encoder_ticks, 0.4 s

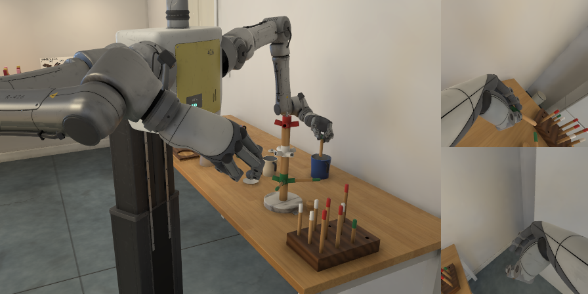R joints -27 86 30 111 -64 48 -159, 465 -399 489, 5 64 -77, 100 -9 0, 30, tips 15 28 134, 25 73 136, 7 74 135, -11 43 72. L joints 1 103 -85 101 60 61 86, 308 582 237, 31 -85 -42, -91 -39 14, 2, tips 17 -40 134, 26 -57 135, 7 -60 136, -11 -46 60. Torso joints 901. Base. Camera 757 -937 731, -49 81 -33, 86 52 -1
1738,3025,2389,3306,1319,2596,234,30,15,28,134,25,73,136,7,74,135,-11,43,72,2054,3221,1083,3197,2727,2747,3025,2,17,-40,134,26,-57,135,7,-60,136,-11,-46,60,901,0,0,2048

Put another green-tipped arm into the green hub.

1739,3027,2389,3305,1320,2596,234,30,14,27,134,25,73,136,7,74,135,-11,43,72,2040,3053,975,2979,2625,2899,3235,0,16,-52,130,24,-53,134,6,-50,131,-11,-47,60,900,0,0,2048
